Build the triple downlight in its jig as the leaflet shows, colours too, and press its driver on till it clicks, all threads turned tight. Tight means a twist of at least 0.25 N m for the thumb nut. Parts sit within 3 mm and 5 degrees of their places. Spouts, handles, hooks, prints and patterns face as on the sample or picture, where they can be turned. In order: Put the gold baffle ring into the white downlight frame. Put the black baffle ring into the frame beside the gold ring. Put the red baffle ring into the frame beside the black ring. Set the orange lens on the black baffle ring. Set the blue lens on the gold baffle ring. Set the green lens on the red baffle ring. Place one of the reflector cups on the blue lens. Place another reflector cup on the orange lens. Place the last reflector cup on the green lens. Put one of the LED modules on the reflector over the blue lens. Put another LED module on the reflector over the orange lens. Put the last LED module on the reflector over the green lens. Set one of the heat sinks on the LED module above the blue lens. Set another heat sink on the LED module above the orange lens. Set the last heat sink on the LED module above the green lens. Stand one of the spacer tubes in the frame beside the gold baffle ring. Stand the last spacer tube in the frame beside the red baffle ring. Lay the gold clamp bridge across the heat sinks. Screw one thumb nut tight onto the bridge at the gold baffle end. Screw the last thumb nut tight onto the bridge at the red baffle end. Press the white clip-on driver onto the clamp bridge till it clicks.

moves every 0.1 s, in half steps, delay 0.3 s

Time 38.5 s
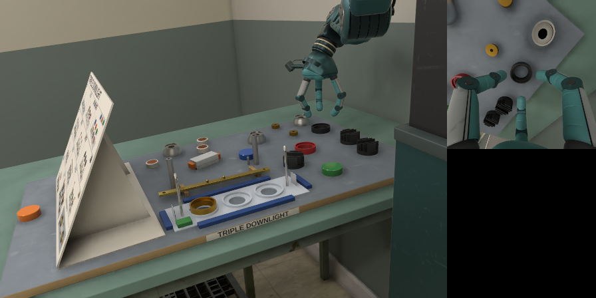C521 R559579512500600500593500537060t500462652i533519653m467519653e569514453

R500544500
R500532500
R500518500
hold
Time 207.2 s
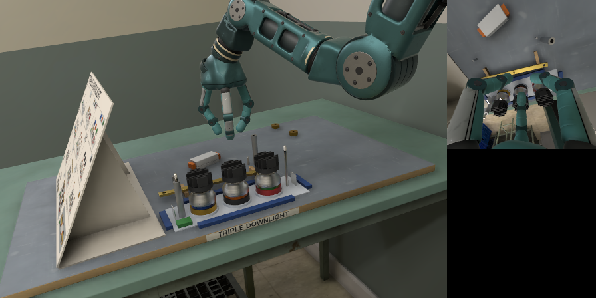C521 R500564451500600500586500449037t500473653i523513652m477513652e555527395

R523500530500508498500
R512500517500506500500
R506500508
R501500502
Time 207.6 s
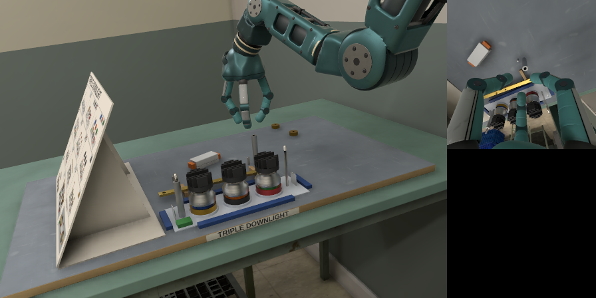C521 R509564463500600500579500439037t500473653i523513652m477513652e556525399

R500500500
hold
hold
R500520500t500505500i496498500m504498500
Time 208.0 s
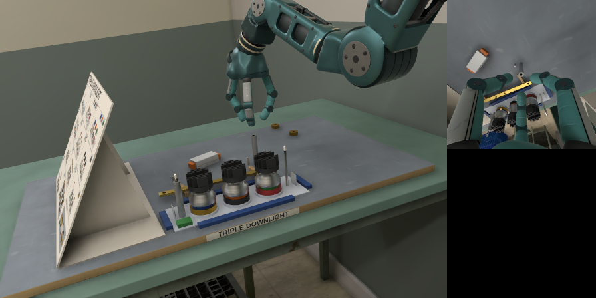C521 R510564465500600500578500438037t500473653i523513652m477513652e556525400

R500538500
R500548500t500505500i496498500m504498500
R500544500t500505500i496497500m504498500
R500532500t500501499i498499499m502499499
R500518500t500505498i494496497m506496497
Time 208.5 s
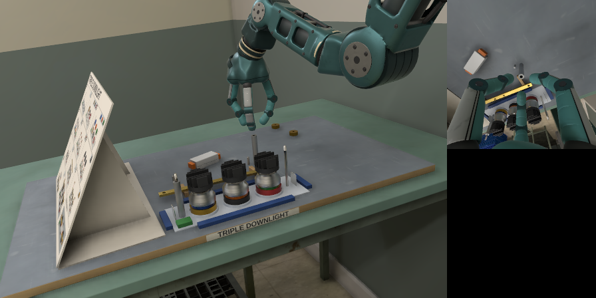C521 R510569465500600500578500438030t500478653i520512652m480512652e557526399

Rt500501500i499500500m501500500
Rt500505499i495497498m505497498
R500500500t500507498i492495497m508495497
Rt500499501i500500501m499500501
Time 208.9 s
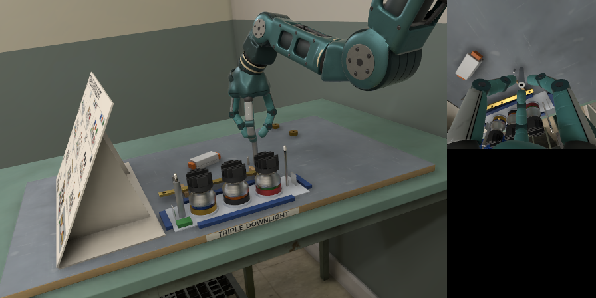C521 R510575465500600500578500438020t500482651i516509651m484509651e557526398

Rt500500501i500500501m499500501
R500502500t500503499i497498499m503498499
Rt500510495i489494494m511494494
Ri489494494m511493494
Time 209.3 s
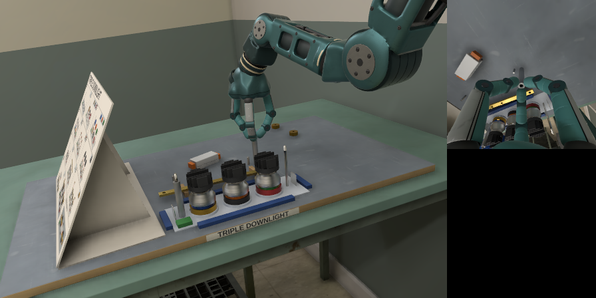C521 R510575465500600500578500438015t500484652i513508651m486508651e558526398

Rt500498501i502501501m498501501
Rt500501500i498499499m503498499
Rt500505498i493496496m508495496
Rt500508497i490494495m510494495
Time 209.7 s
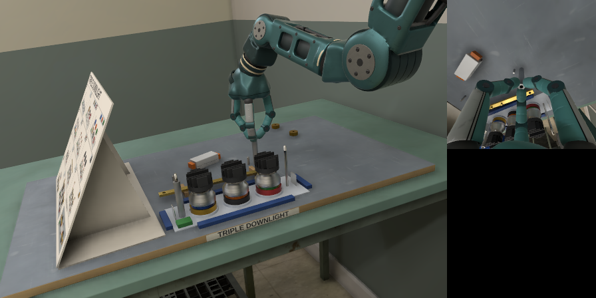C521 R510575465500600500578500438008t500488650i510506650m489507650e558526398

hold
Rt500507497
hold
R500498500m510494494
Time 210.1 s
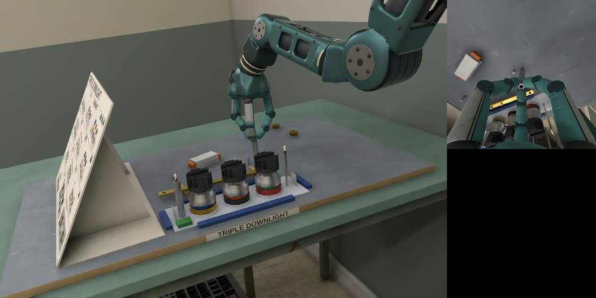C521 R510575465500600500578500438008t500488651i510506650m489507650e558526398

R500484500
R500466498
R501446496
R505432489
R510422476
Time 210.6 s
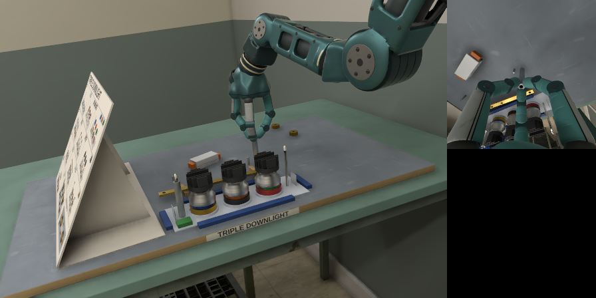C521 R510573465500600500578500438008t500488651i510506650m489507650e557526398

R516418459
R525430440
R531444425
R535462414
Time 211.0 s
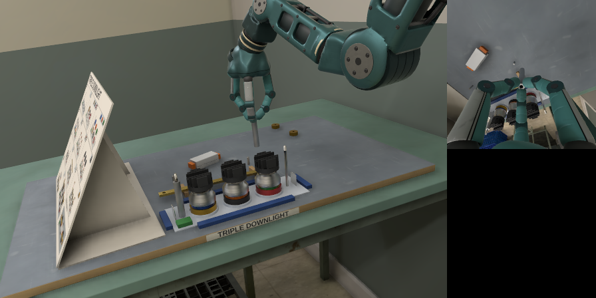C521 R511559461500600501578501438008t500488651i510506650m489507650e557526398

R536476410
R534490420
R528498435
R520502451
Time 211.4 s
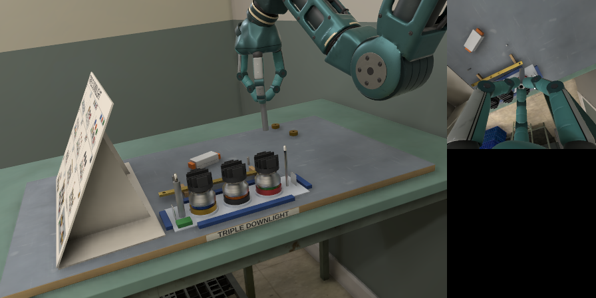C521 R518548446500600501578501438008t500488651i510506650m489507650e562531389

R512504466
R506506483
R504506493i492496496
hold
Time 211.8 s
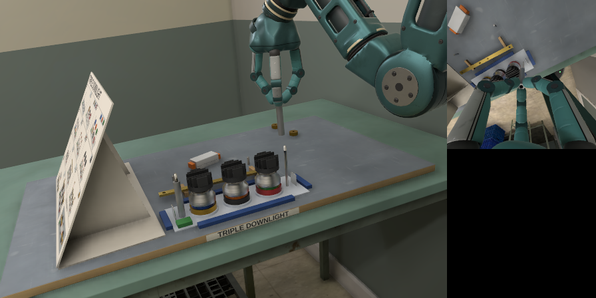C521 R523547433500600501578501438007t500488651i510506650m489507650e566533381

hold
R500500500500502500500
Ri491496495
hold
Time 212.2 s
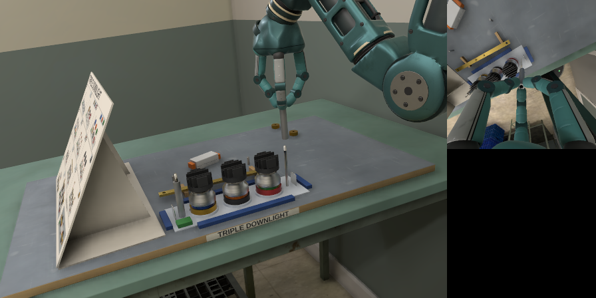C521 R524548431500600500578500438008t500488651i510506650m489507650e567534380

Ri491496495m510494494
Ri491496495
Ri491497495
Ri491497495
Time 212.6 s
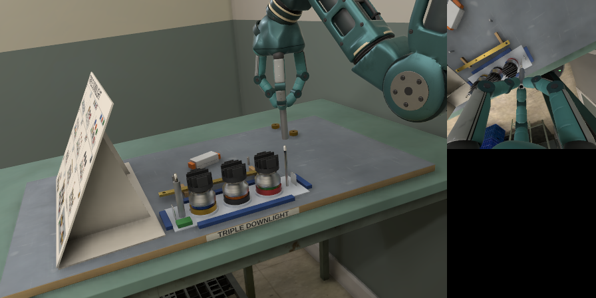C521 R524548431500600500578500437008t500488651i510506650m489507650e567534380

R500506502500500502500i491497496
R500512502501500504500i491497496
R501514502i491497496
R502514500i491497495
R500514500i491497495
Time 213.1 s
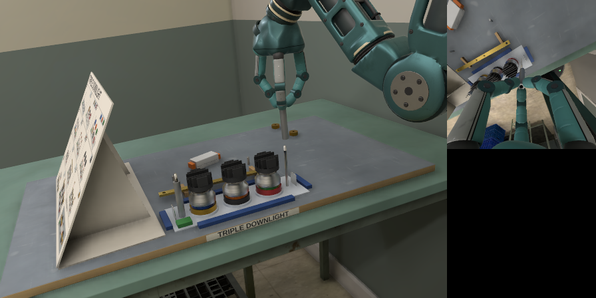C521 R523549431499600500578501437008t500488651i510506650m489507650e568534379

R500514500i491497495
R500512500i491497495
R500510500i491497496
R500506500i491497496
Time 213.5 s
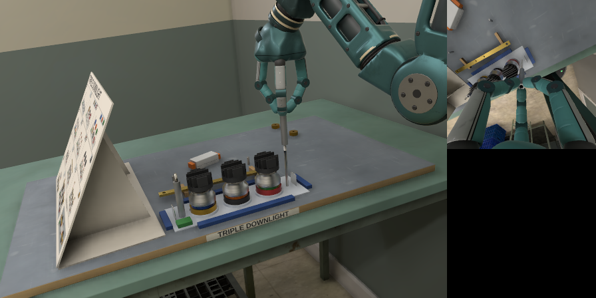C521 R523552432498600501578502437007t500488651i510506650m489507650e569534377

Ri491497496
Ri491497495
Ri491497495
R500502500i491497495
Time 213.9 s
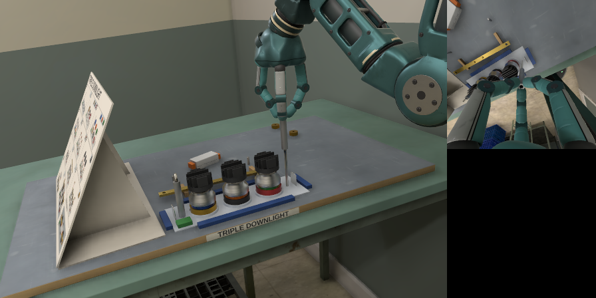C521 R524554432498600501578502437008t500488651i510506650m489507650e570534376

R500510500i491497495
R500520500i491497495
R500526500i491497496
R500528500i491497496m510493494
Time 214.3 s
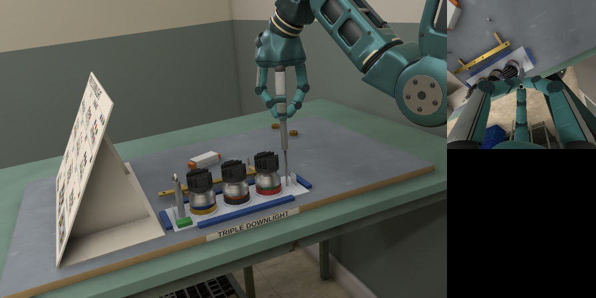C521 R523554432498600501578502437007t500488651i510506650m489507650e570535376

R500528500i491497496
R500526500i491497495
R500528500i491497495
R500528500t499506497i491497495
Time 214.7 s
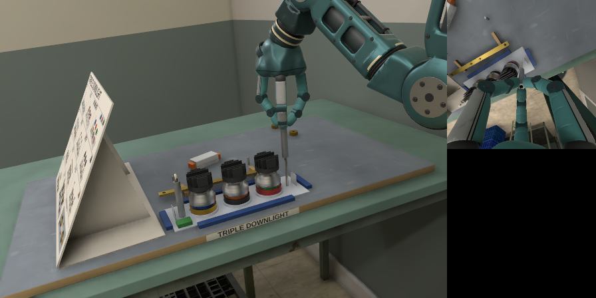C521 R523559432498600500578502437008t500488651i510506650m489507650e572535373

R500526500i491498495
R500526500t499506497i491498496
R500528500t499506497i491498496
R500528500t499506497i491498496
